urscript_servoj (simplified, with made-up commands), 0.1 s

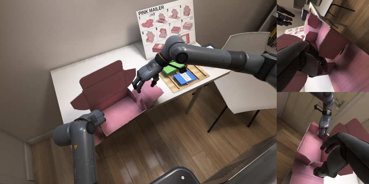R joints 48 48 -49 109 83 -60 -29, 535 -11 938, 8 9 -99, 7 99 9, 56, tips 17 10 124, 27 83 125, 6 83 125, -13 40 67. L joints 0 33 -6 112 59 -64 -81, 549 252 825, 54 6 -84, -10 99 0, 0, tips 16 -39 124, 24 -52 125, 6 -53 123, -13 -54 120. Torso joints 660. Base. Camera 167 225 1501, 52 -28 -81, -48 -88 0
right: servoj([0.8315, 0.8293, -0.8470, 1.9087, 1.4534, -1.0432, -0.5072])
right: rq_move(105)
right: set_thumb([0.017, 0.010, 0.124])
right: set_index([0.027, 0.083, 0.125])
right: set_middle([0.006, 0.083, 0.125])
right: set_ring([-0.013, 0.040, 0.067])
left: servoj([0.0024, 0.5709, -0.1045, 1.9461, 1.0343, -1.1182, -1.4166])
left: rq_move(255)
left: set_thumb([0.016, -0.039, 0.124])
left: set_index([0.024, -0.052, 0.125])
left: set_middle([0.006, -0.053, 0.123])
left: set_ring([-0.013, -0.054, 0.120])
set_torso([0.660])
set_base([0.000, 0.000, 0.0000])

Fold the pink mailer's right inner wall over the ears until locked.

right: servoj([0.7524, 0.9404, -0.7695, 1.9430, 1.5431, -1.0404, -0.6329])
right: set_ring([-0.013, 0.041, 0.067])
left: servoj([0.0094, 0.5690, -0.1089, 1.9237, 1.0398, -1.1206, -1.4194])
left: set_thumb([0.024, -0.072, 0.108])
left: set_index([0.022, -0.031, 0.114])
left: set_middle([0.006, -0.047, 0.120])
left: set_ring([-0.013, -0.050, 0.119])
